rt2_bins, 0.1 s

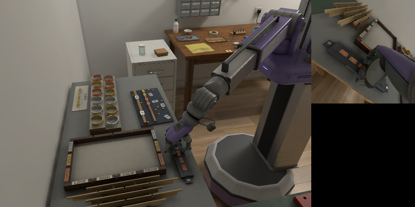R 654 449 9, -9 4 -99, 99 12 -9, 7, tips 18 28 104, 18 64 104, 6 35 83, -9 31 75, -18 32 66. Base. Camera 824 1043 652, -12 -82 -56, -99 15 -1

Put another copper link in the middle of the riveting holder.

0 128 128 129 128 128 128 231 128 128 128 128 129 128 128 128 128 128 128 128 128 129 130 128 128 128
